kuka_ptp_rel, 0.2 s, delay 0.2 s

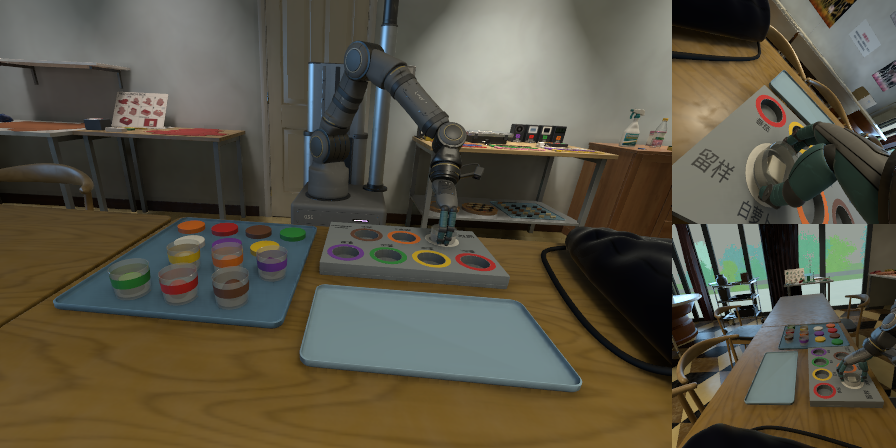R joints -45 21 5 108 -54 44 96, 419 288 39, 0 -2 -100, 99 -16 1, 45, tips 13 10 104, 20 69 106, 6 67 106. Torso joints 396. Base. Camera 1076 102 299, -93 -6 -36, -9 100 4

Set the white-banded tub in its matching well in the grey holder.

PTP_REL {A1 0.19, A2 -0.32, A3 0.04, A4 0.40, A5 -0.29, A6 -0.72, A7 -0.66}
GRIP(46.6)
SET_thumb({thumb_x -0.5, thumb_y -6.8, thumb_z 0.1})
SET_index({index_x 0.3, index_y 3.0, index_z 0.0})
SET_middle({middle_x 0.0, middle_y 5.6, middle_z 0.6})
